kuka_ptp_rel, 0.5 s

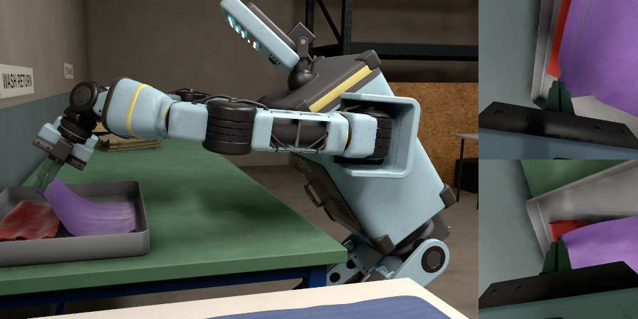R joints 130 2 -86 41 69 -71 -50, 785 -68 115, 54 0 -84, -84 -2 -54, 2. L joints 129 17 -85 55 -111 72 -49, 780 158 117, 54 0 -84, -84 -2 -54, 2. Torso joints 287. Base. Camera 590 1191 339, -22 -96 -17, -97 22 1

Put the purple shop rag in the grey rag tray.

R: PTP_REL {A1 0.39, A2 2.82, A3 0.11, A4 6.26, A5 -0.52, A6 -1.56, A7 3.28}
R: GRIP(1.4)
L: PTP_REL {A1 0.54, A2 2.11, A3 -0.01, A4 4.70, A5 -0.22, A6 1.42, A7 2.39}
